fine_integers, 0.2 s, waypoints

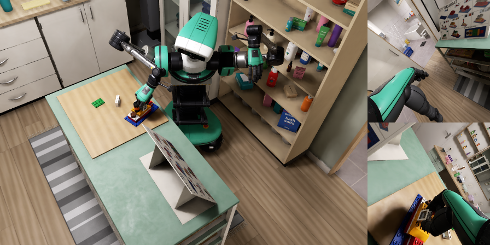R 459 -291 94, -15 -17 -97, 73 -68 1, 18, tips 14 22 124, 15 66 126, 7 45 63, -10 43 55, -22 42 51. L 420 275 275, 1 0 -100, -100 0 -1, 96, tips 15 12 123, 21 -106 124, 4 -106 125, -13 -107 122, -28 -104 102. Base. Camera 1653 -164 1412, -63 5 -78, 6 100 1
45926,-29123,9432,27769,12060,-3114,1835,1428,2175,12440,1499,6555,12565,664,4465,6306,-1013,4284,5549,-2210,4223,5066,42035,27514,27536,-22182,22138,-31,9600,1512,1212,12305,2108,-10568,12423,400,-10623,12529,-1251,-10689,12155,-2811,-10439,10221,0,0,0

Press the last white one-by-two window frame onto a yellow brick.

45853,-29110,9576,27835,11931,-3075,1975,1428,2075,12440,1517,6689,12551,663,4469,6300,-952,4156,5645,-2170,4224,5053,42085,27580,27641,-22181,22140,-13,9600,1507,1200,12308,2109,-10567,12423,400,-10622,12529,-1253,-10688,12155,-2814,-10439,10221,27,15,2
